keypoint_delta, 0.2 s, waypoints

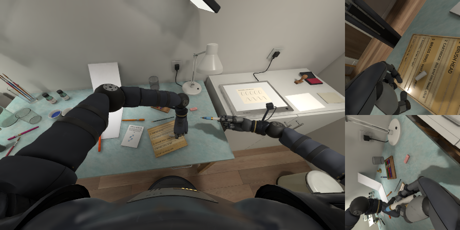R 250 498 318, -99 -11 2, -7 74 67, 5, tips 15 36 123, 24 56 125, 5 57 125, -9 40 60, -20 37 56. L 40 636 319, 13 97 20, 16 -22 96, 10, tips 17 -29 106, 17 -65 108, 6 -43 74, -10 -41 66, -22 -39 60. Base. Head 0 55. Camera 700, 0 82 57, 100 0 0

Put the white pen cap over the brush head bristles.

R500500500500504503500496496t502512496i498493497m500492496r500500499l501500500 L492515507488507485487503475t500501500i500500500m500500500r500500500l500500500 B500500500
